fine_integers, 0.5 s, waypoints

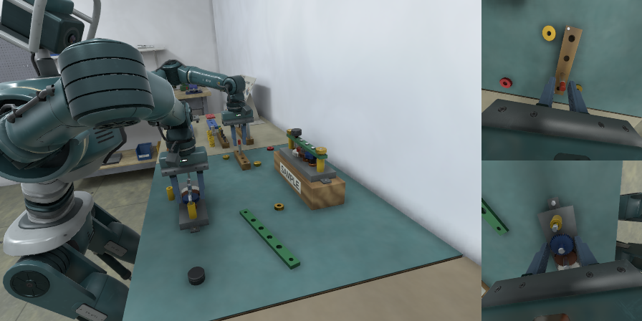R 319 -159 58, 0 0 -100, -100 1 0, 49. L 522 161 76, 0 0 -100, -100 0 0, 25. Base. Camera 342 -775 384, 17 91 -37, 97 -22 -8
31925,-15920,5804,22132,-22247,-3,4933,52170,16121,7625,22178,-22238,21,2507,0,0,0

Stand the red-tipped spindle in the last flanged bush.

31917,-15925,5876,22123,-22265,-35,4933,52171,16115,7398,22226,-22196,-5,7,8,2,-1
